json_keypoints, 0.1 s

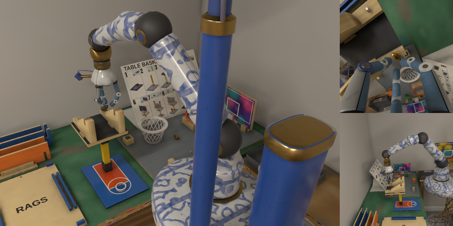R 560 138 1044, -1 -1 -100, 54 -84 0, 21, tips 0 -19 147, 15 10 146, -16 9 146. Base. Camera -461 493 1657, 72 -45 -53, -52 -85 1
{"arm": {"points": [560.9, 138.8, 1164.0, 549.0, 155.4, 1044.0, 571.2, 120.9, 1044.0], "thumb": [0.0, -19.4, 147.2], "index": [14.7, 9.8, 146.0], "middle": [-15.9, 9.4, 146.5]}, "base": [0.0, 0.0, 0.000]}

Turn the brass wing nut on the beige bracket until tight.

{"arm": {"points": [565.4, 138.0, 1165.8, 546.2, 147.1, 1045.9, 581.9, 126.7, 1045.7], "thumb": [0.0, -19.4, 146.2], "index": [15.2, 8.9, 146.1], "middle": [-16.2, 9.7, 146.6]}, "base": [0.2, 0.1, 0.000]}
